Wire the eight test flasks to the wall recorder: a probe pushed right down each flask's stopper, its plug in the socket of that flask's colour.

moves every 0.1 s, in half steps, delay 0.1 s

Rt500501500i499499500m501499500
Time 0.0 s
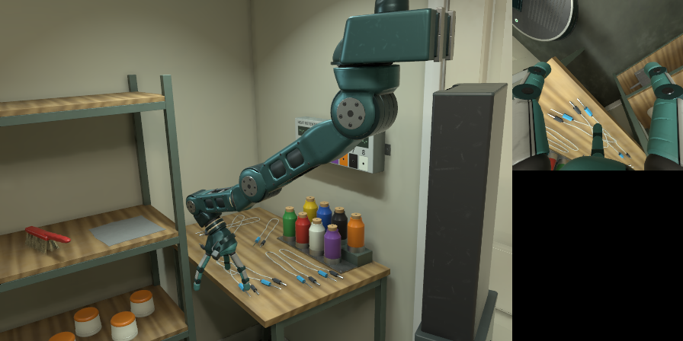C514 R469655546500600500418500557148t500416653i573542653m427542653e500572515

Rt500507501i492495501m508495501
Rt500526506i475485506m525485506
Rt500540507i473485505m527485505
Rt500540503i473485502m527485502
Rt500544495i473485499m527485499
Rt500545485i474485496m526485496
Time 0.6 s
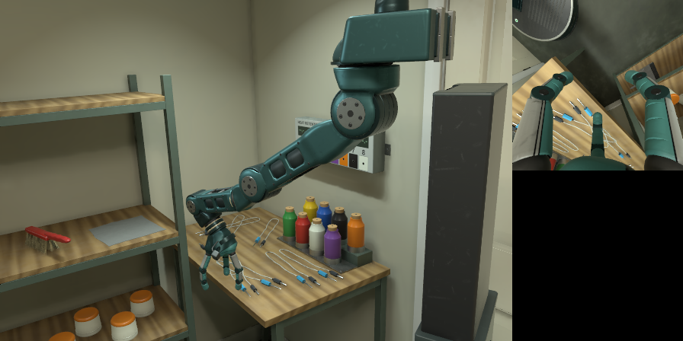C514 R469655546500600500418500557075t500460659i542524657m458524657e500572516

Rt500542477i479488495m521488495
Rt500537470
Rt500529469
Rt500522474
hold
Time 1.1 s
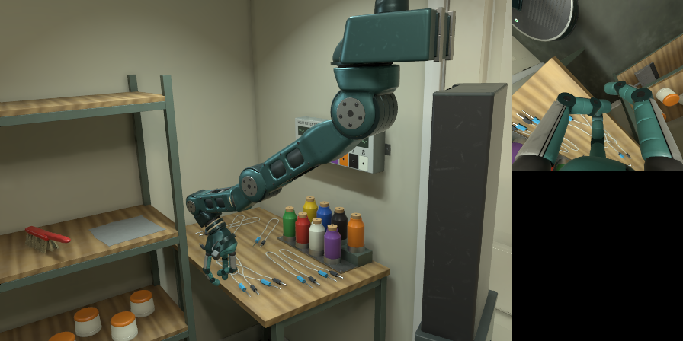C514 R469655546500600500418500557025t500522621i518510652m482510652e500572516

Rt500504490
hold
R501508506505500504500t500499495
R503522517510502510500
R508532523513504515500
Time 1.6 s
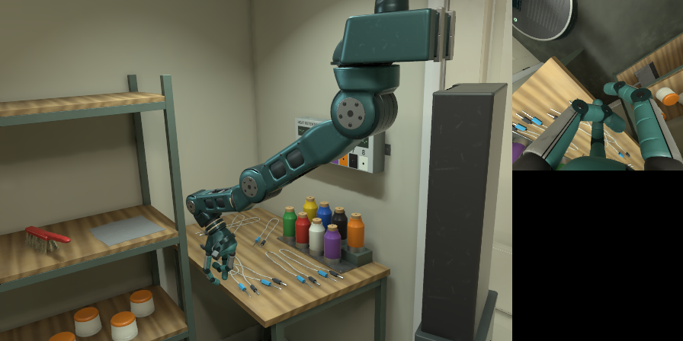C514 R469656547498600502418497557030t500529606i517510652m483510652e503576514

R514532524518506520500t500500499
R524526518522508522500
R536516511523508524500
R549506497523508524500t500500501
R561498486523510524500
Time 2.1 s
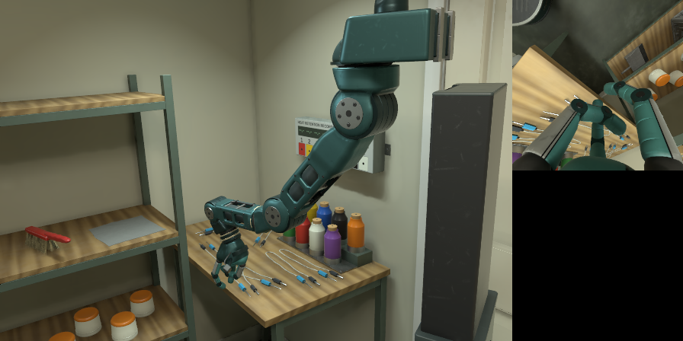C514 R475663552480596521424472559030t500529604i517510652m483510652e521596502

R571492475525510523500t500500502
R578486467525510523500
R584480457524510521500
R589474449521510520500
R582472451519510517500
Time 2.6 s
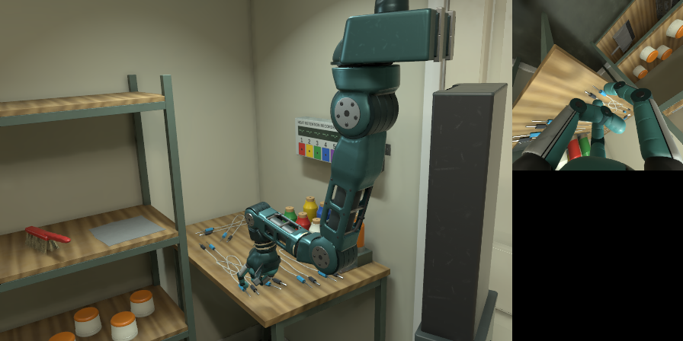C514 R495659543465584542438446557030t500529606i517510652m483510652e548609475

R571472455517510513500
R555476464513508511500
R541482472508506507500
R523490484506504503500
R509496495
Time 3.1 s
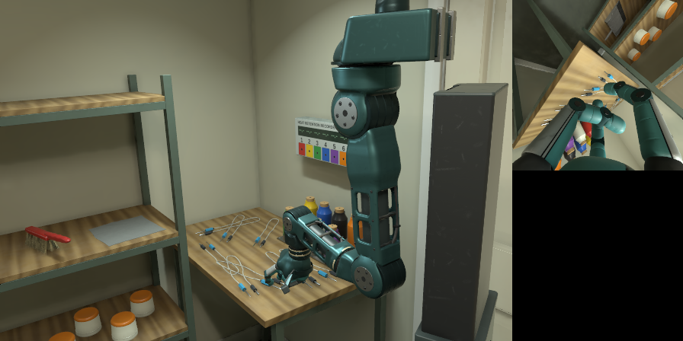C514 R511652533460574554448433554030t500529606i517510652m483510652e561609457

hold
hold
hold
B501500503
B504500510
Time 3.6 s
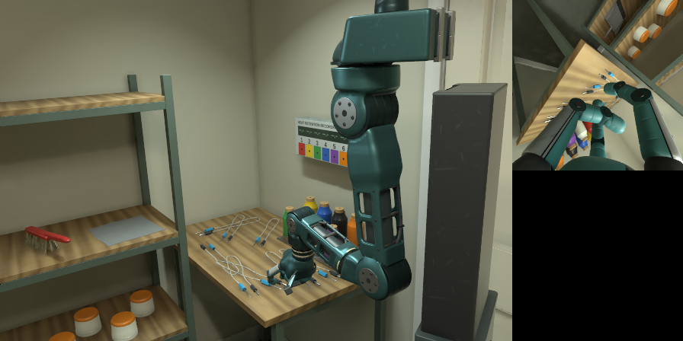C514 R511652533460573555449432553030t500529606i517510652m483510652e561609457

B508500521
B512500532
B515501542
B518501551
R497500499 B521501559
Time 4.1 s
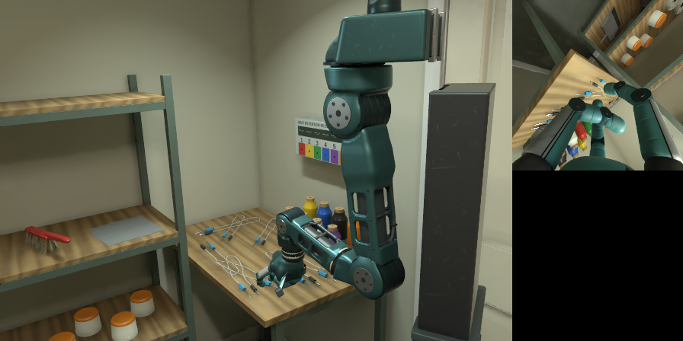C514 R498652529455573551443432547029t500529606i517510652m483510652e556609459

B524501565
B527502571
B528502576
R497502499 B529502579
B530502580
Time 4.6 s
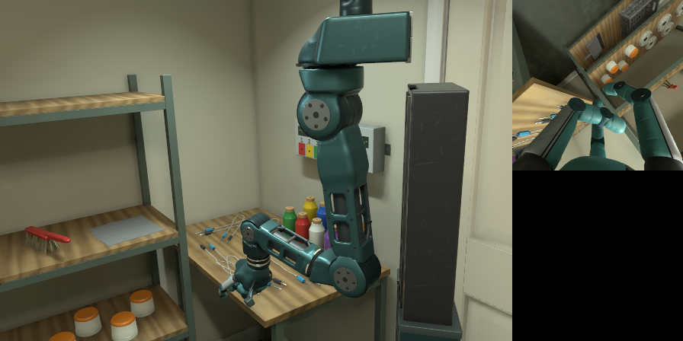C514 R470652515443573537433432531030t500529606i517510652m483510652e543609462

B530502581
B529502580
B529502578
B528502574
B525502569
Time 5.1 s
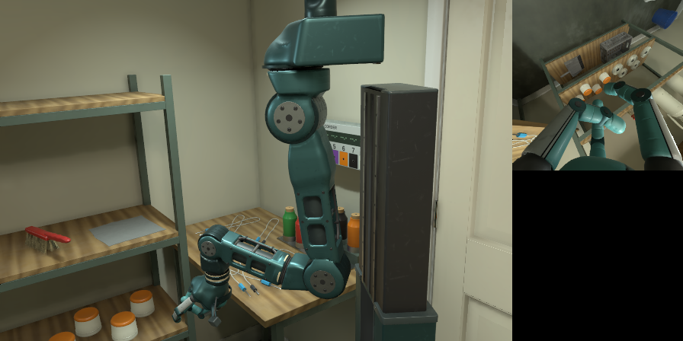C514 R443652490435573519427432510030t500529606i517510652m483510652e529609461

B523502562
B520502554
R503498501 B517501545
B514501536
B510501527
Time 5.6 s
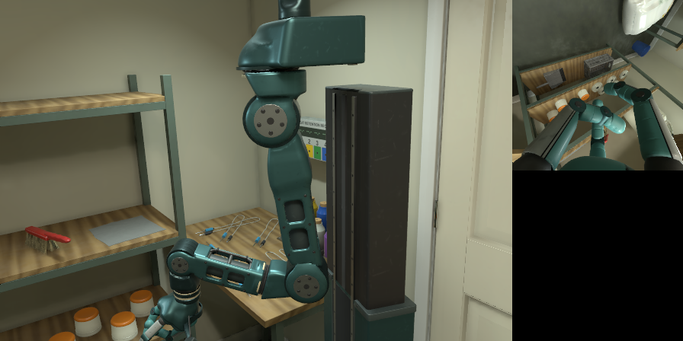C514 R429652468432573505426433495030t500529606i517510652m483510652e520609458

B506501518
R502500503
B502501499
B504501492
B508501485
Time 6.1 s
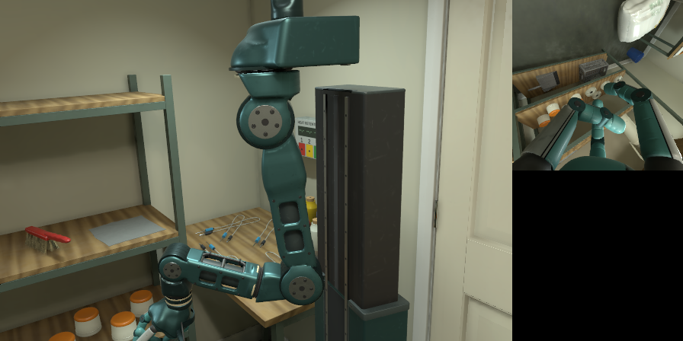C514 R427652464432573502427432492030t500529606i517510652m483510652e518609457

R496500498 B511500478
R495500499 B515500472
B518500467
B520500461
B523500454
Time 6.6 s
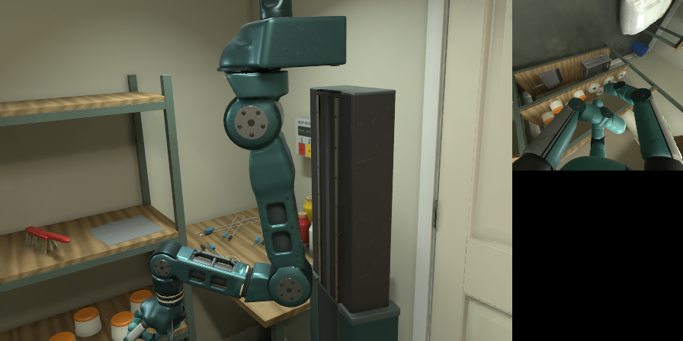C514 R420652470433573508426432498030t500529606i517510652m483510652e509609455

R501500502 B526499448
B529499442
B531498438
B534498433
B536498429
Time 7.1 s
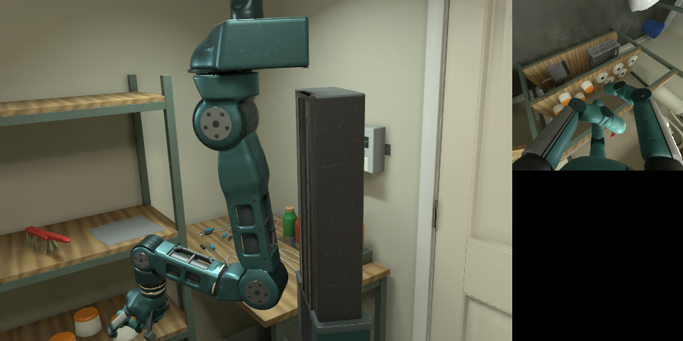C514 R409652486435573521427432512030t500529606i517510652m483510652e492609455

B538497426
R499502503500502500500 B540497422
B541496420
B543496418
B544496417
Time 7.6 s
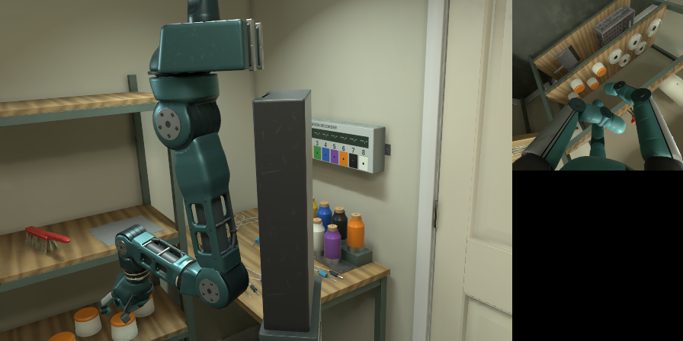C514 R399652513444573538434432532029t500529606i517510652m483510652e470609459

B546496416
B546495414
B547495414
B547495415
B548495415
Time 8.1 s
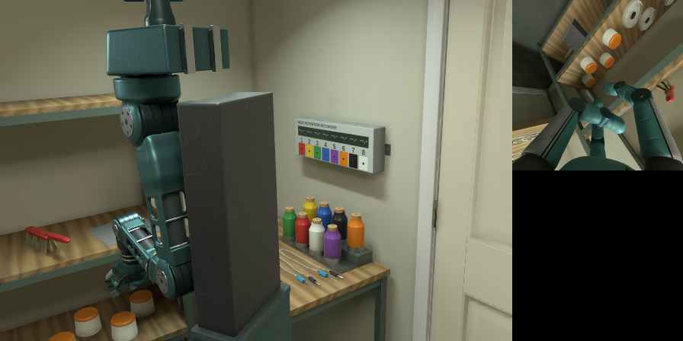C514 R396652545459573554447432551030t500529606i517510652m483510652e447609473

B547495415
B547495416
B547495417
B546495419
B544496421
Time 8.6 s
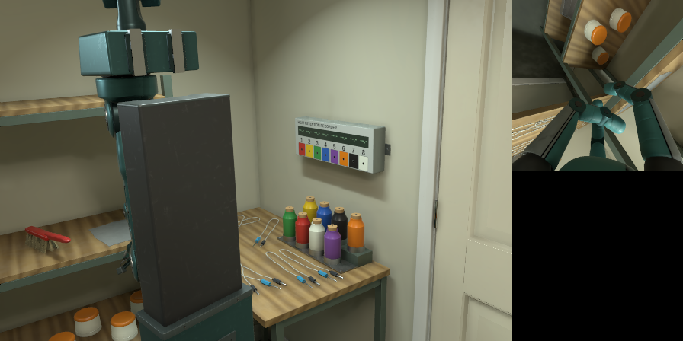C514 R404652578478573564466432566030t500529606i517510652m483510652e428609493

B543496423
R502498499 B542496425
B541496427
B539496431
B537497434
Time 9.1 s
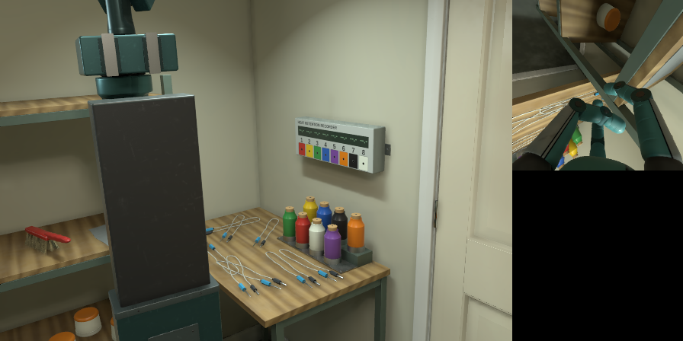C514 R420652604498573568487432573030t500529606i517510652m483510652e418609515

B535497439
B532497444
B530497449
R499500498 B527498455
B525498461
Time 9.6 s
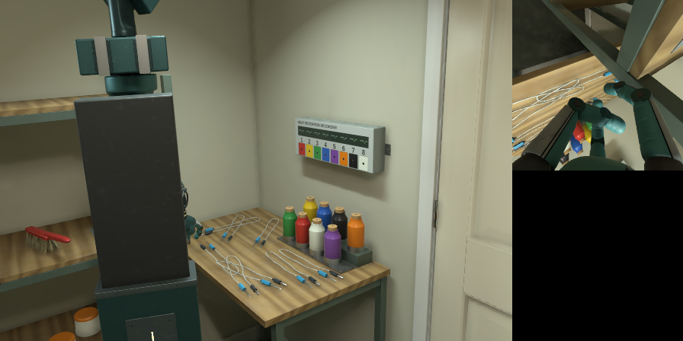C514 R438652621514573566504432574030t500529606i517510652m483510652e415609533

B522498465
B519498470
B516499475
B513499480
B510499485
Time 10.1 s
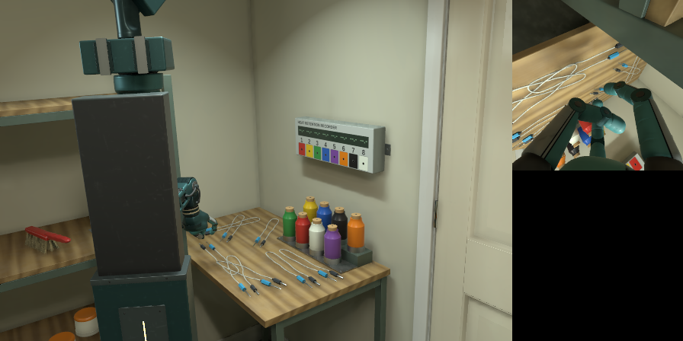C514 R449652629523573564514432572030t500529606i517510652m483510652e415609544

R499498498500498500500 B507499489
B503499493
R500500500 B501499494
B500499487
B500499474
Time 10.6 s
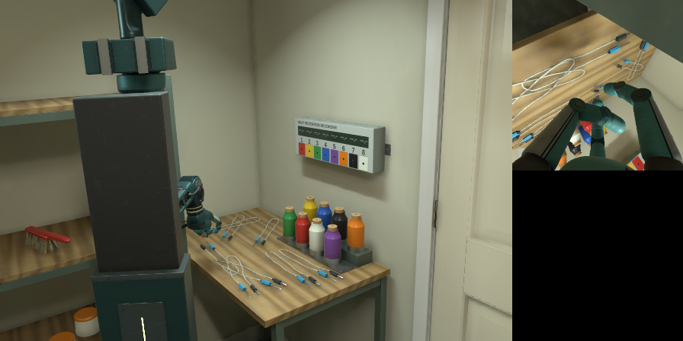C514 R451652630524573564516433572030t500529606i517510652m483510652e416609546

B500499460
B500499449
B500499440
R502500499 B500499433
R502500499500502500500 B499499427
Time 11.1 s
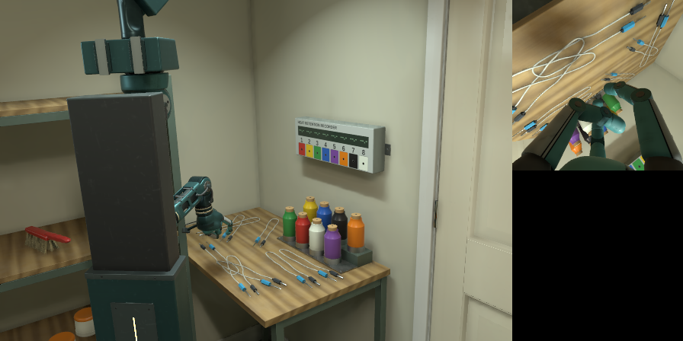C514 R467652624535573558528433568029t500529606i517510652m483510652e417609547

B499499425
B499499423
B500499425
R500500500 B499499429
B499499436
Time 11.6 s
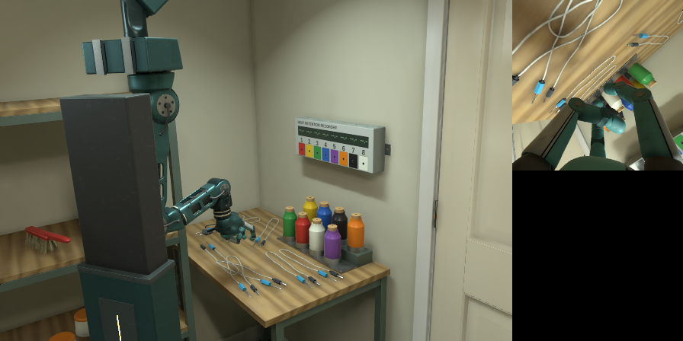C514 R489652608550573546546433558030t500529606i517510652m483510652e419609548

B499499444
B499499455
B498499467
R498500501 B498498479
hold
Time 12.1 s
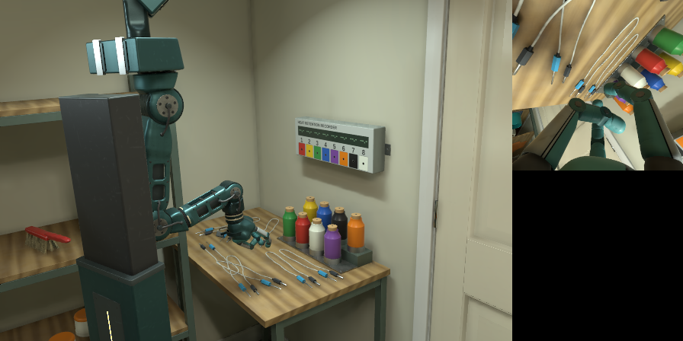C514 R499652595557573537555433549030t500529606i517510652m483510652e421609548

R498498501500498500500
hold
hold
hold
R510504501493492500500 B500500500
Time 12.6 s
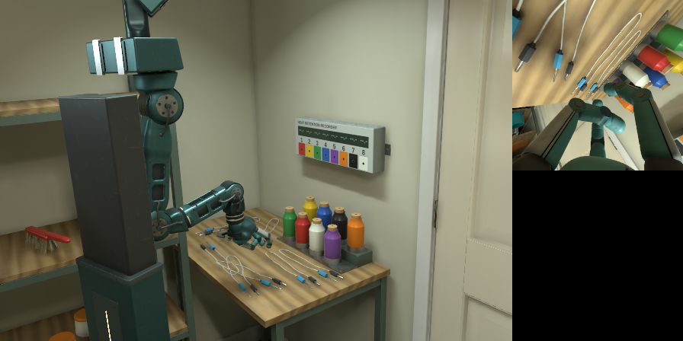C514 R499652595557573537555433549030t500529606i517510652m483510652e421609548

R523510503486482499500
R534516508478472501500
R543520507471466503500
R548520507466460505500
R551520508465458506500
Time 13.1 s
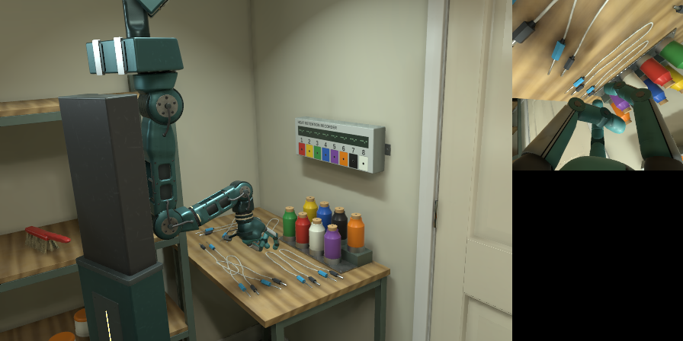C514 R507656596548581535542444571030t500529606i517510652m483510652e433610556

R551520508463456507500
R551518508461454508500
R548516507460454511500
R543514507460454511500
R541514507460454511500
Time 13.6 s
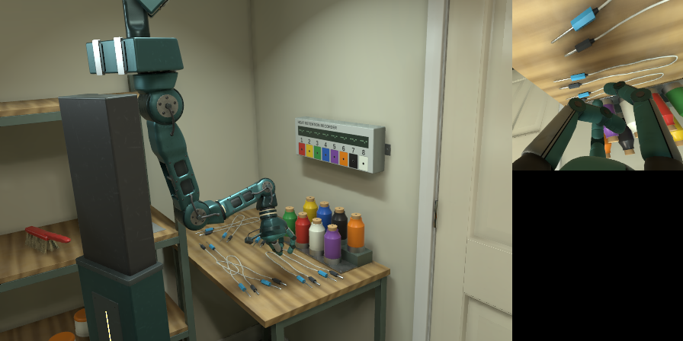C514 R520661597527594520510477597030t500529606i517510652m483510652e452607568

R535516505460454514500
R528518505461454516500
R524518505462454515500
R516516504468458512500
R508514502474466510500
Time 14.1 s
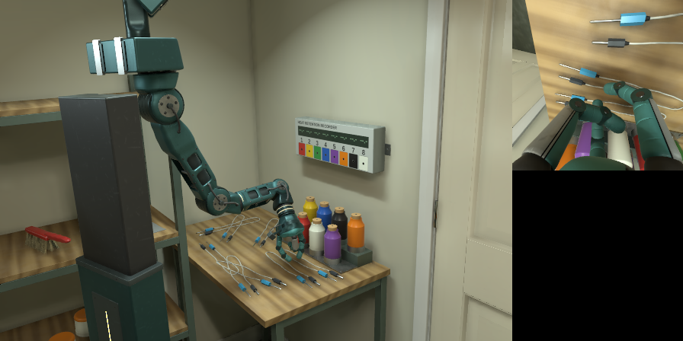C514 R528666598511599493468510594030t500529606i517510652m483510652e464600580

R503520501483480507500
R500524500495492503500
R499518498
hold
hold
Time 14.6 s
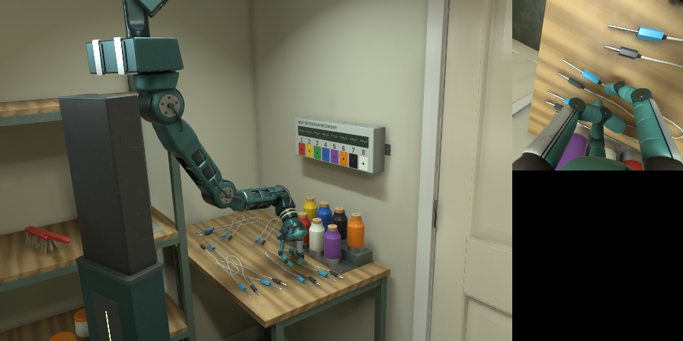C514 R528671598508598485455517588029t500529606i517510652m483510652e466598582

R500500500500500500500
hold
hold
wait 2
R506520487
R511538475500502500500
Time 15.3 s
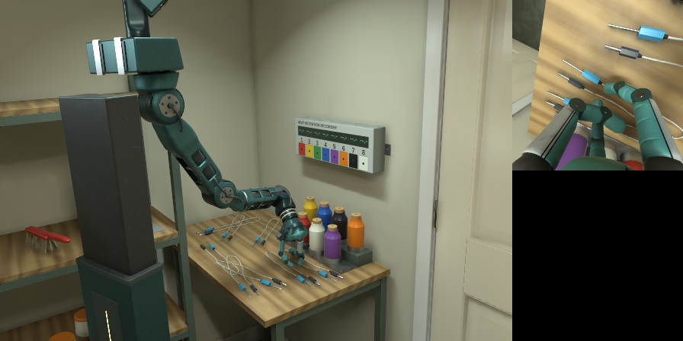C514 R529672597508598485455517588029t500529606i517510652m483510652e467598582

R510540478
R508532486
R503524494
R501516497
R500508500
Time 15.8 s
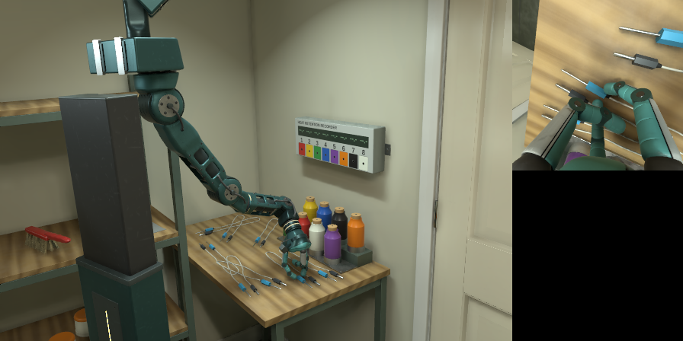C514 R531680593508599485456517588030t500529606i517510652m483510652e471596583

R500502500
hold
hold
Ri483490493m517490493
hold
Ri485491494m515491494
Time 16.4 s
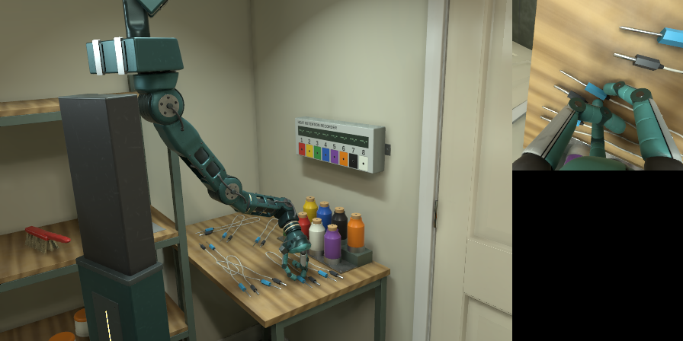C514 R531681593508599485456517588020t500529606i511507651m489506651e471596583

Ri482490491m518490491
hold
hold
hold
hold
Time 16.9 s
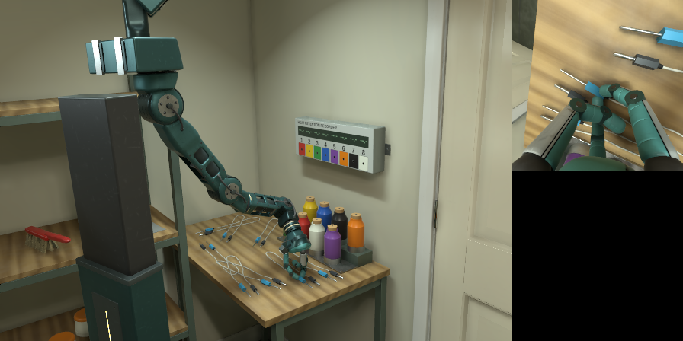C514 R531680593508598485456517588019t500529606i511506652m490506652e471596583

hold
hold
R499488498
R500472500
R507454508505506497500
R517440518515514494500
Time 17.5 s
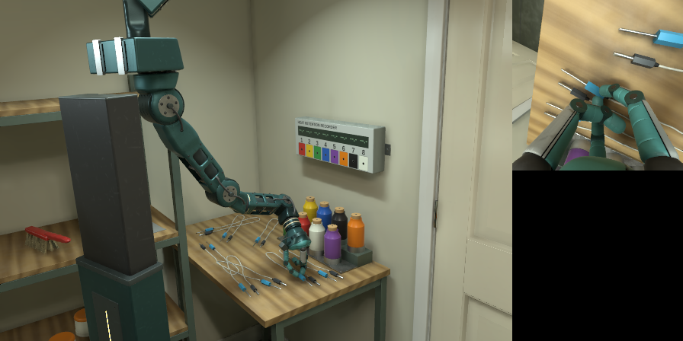C514 R531675594508599486458516589019t500529606i510506652m490506652e469598581

R527432531529524490500
R538430543539532487500
R543430551543532487500
R544430553545530486500
R542428554547528485500
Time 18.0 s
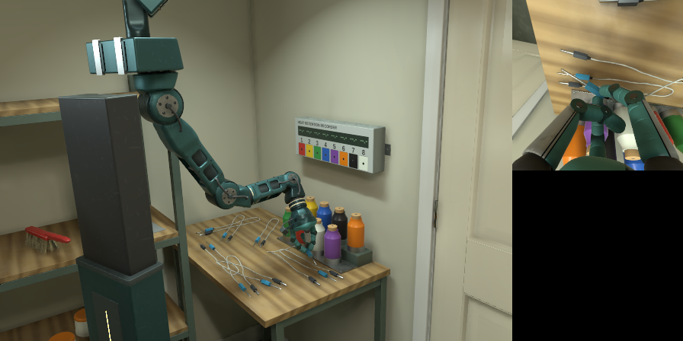C514 R541656606520597516483487598019t500529606i510506652m490506652e470598579

R540428553549526486500
R539428552549526486500
R539428552549524486500
R539428552550524483500
R537428553551524485500
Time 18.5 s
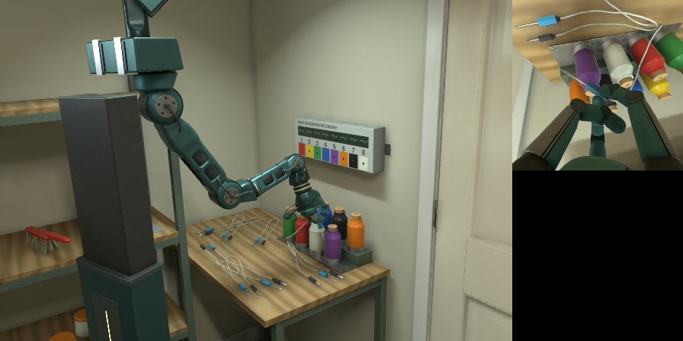C514 R553636621542577549500446584019t500529606i510506652m490506652e472597577

R536428551552524486500
R535430549552524486500
R534434547553524488500
R531440547556524489500
R529452543558526492500
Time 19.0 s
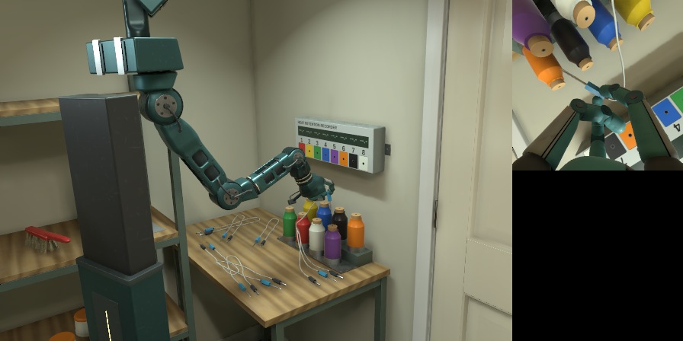C514 R563617635563541566507413548019t500529606i510506652m490506652e472597576

R526466538558526497500
R521488529548524500500
R518508520536518502500
R515522514519510501500
R514528508505502501500
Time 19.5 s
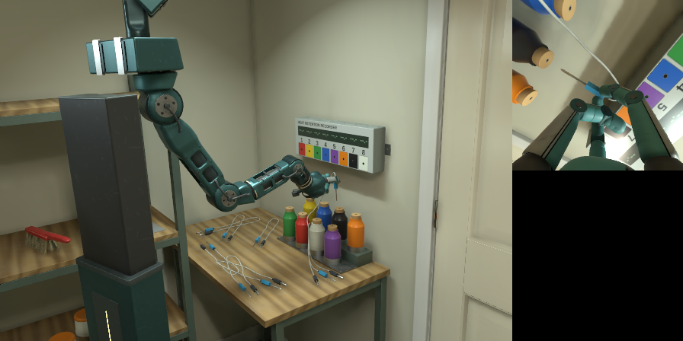C514 R569614642575515564511401510019t500529606i510506652m490506652e470598576

R509520504
hold
hold
hold
hold
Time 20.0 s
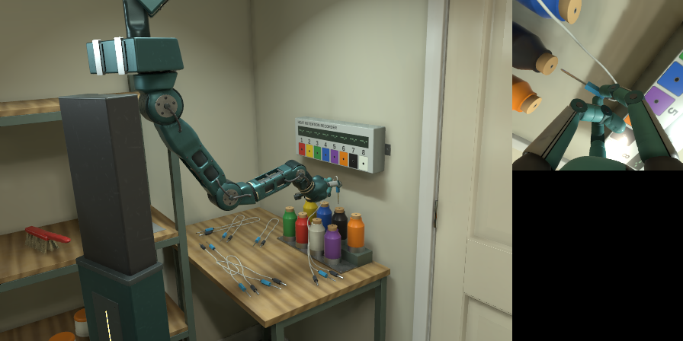C514 R570617642575516564512401510019t500529606i510506652m490506652e471598576

hold
hold
R502504499498500501500
R503508498498500504500
R503510498498500504500
R503510498498500504500
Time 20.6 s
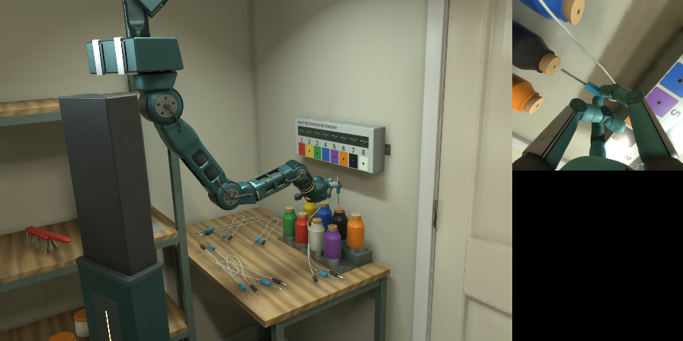C514 R571618642575518564514402512019t500529606i510506652m490506652e472597577

R504510500
R507508500
R505508501
R503510501
R500510500
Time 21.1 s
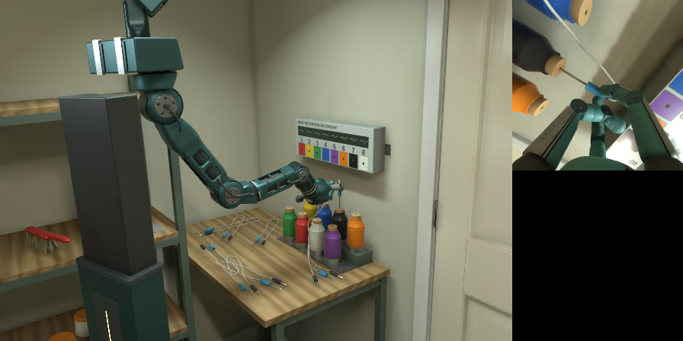C514 R572621642574519564515402512019t500529606i510506652m490506652e473597577

R500512500
R500512500
R500512500
R500512500
R500512500
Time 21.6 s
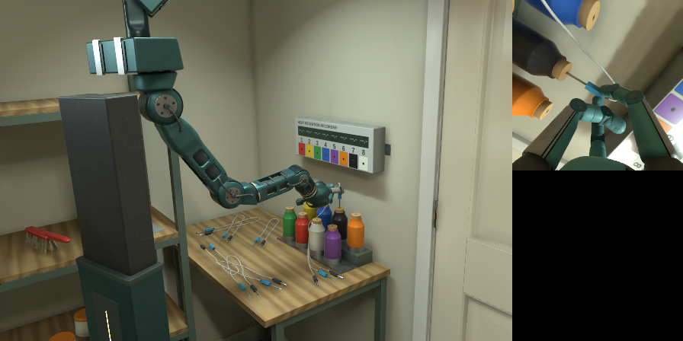C514 R572624642574519564515402512019t500529606i510506652m490506652e473597577

R500510500
R500510500
R500508500
hold
hold
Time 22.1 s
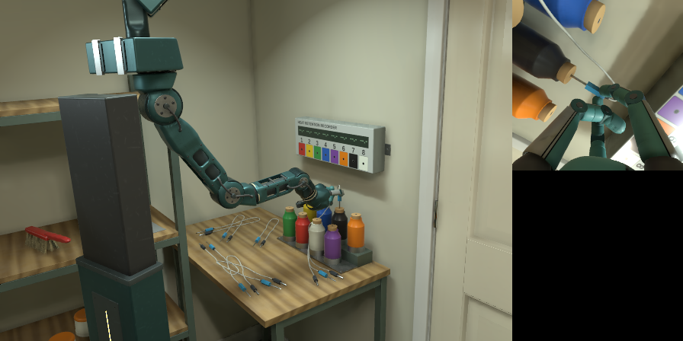C514 R572625642575519564514402512019t500529606i510506652m490506652e473597577

Ri510506500m490506500
Ri511506499m489506499
Ri511506498m489506498
Ri507504500m493504500
Ri500500501m500500501
Ri497498502m503498502
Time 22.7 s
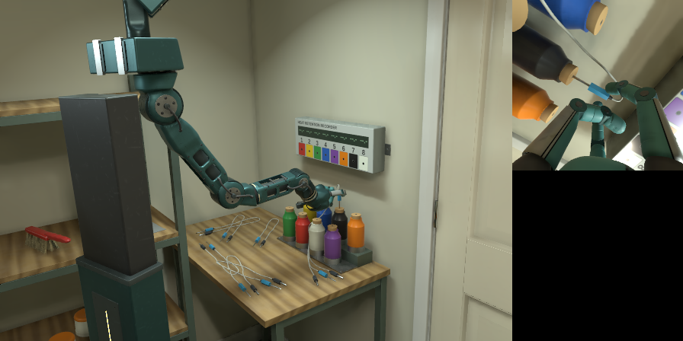C514 R572626642574519564515402512035t500529606i521512651m479512651e473597577

hold
hold
hold
R501484502
R502470503
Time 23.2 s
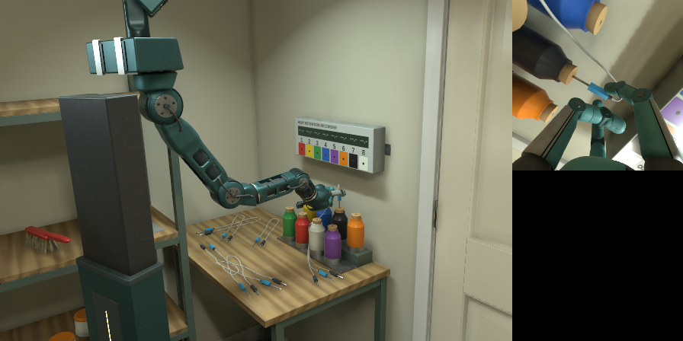C514 R572626642574519564515402513030t500529606i518510653m482510653e473597577

R506472506
R507484508
R504494507
hold
hold
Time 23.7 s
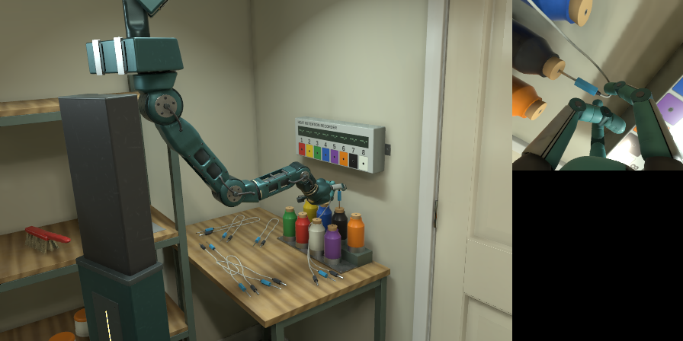C514 R573621644574519564515402513030t500529606i518510653m482510653e475595578

hold
Ri491495500m509495500
Ri482490493m518490493
hold
Rm512493493
Ri483490488m518490487
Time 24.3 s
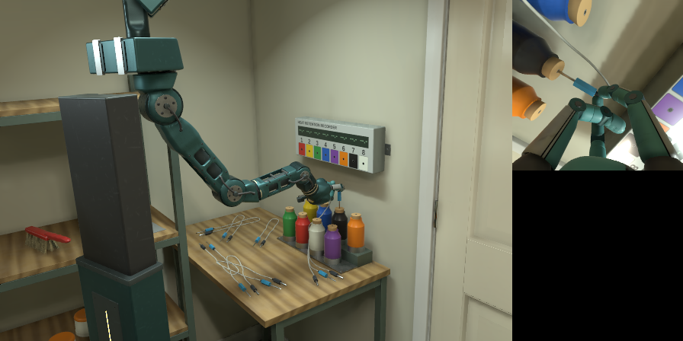C514 R573621644574519564515402512016t500529606i508505651m492505651e475595578

Ri481489486m520488485
hold
Rt500500499
hold
hold
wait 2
